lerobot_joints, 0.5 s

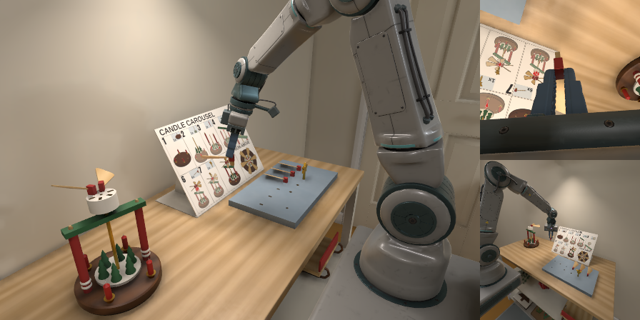R joints -2 16 -22 111 24 49 -63, 526 -86 224, 20 16 -97, -50 86 4, 9. Torso joints 545. Base. Camera 58 556 544, 51 -76 -40, -83 -56 -1
{"j1.pos": -2.2, "j2.pos": 15.8, "j3.pos": -21.5, "j4.pos": 110.8, "j5.pos": 24.5, "j6.pos": 49.1, "j7.pos": -63.3, "grip.pos": 8, "t1.pos": 545.2, "forward.pos": 0.0, "left.pos": 0.0, "turn_left.pos": 0.0}

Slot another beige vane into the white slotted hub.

{"j1.pos": -9.7, "j2.pos": 16.3, "j3.pos": -13.3, "j4.pos": 99.1, "j5.pos": 21.0, "j6.pos": 61.9, "j7.pos": -63.3, "grip.pos": 0, "t1.pos": 545.2, "forward.pos": -0.1, "left.pos": 0.0, "turn_left.pos": 0.0}
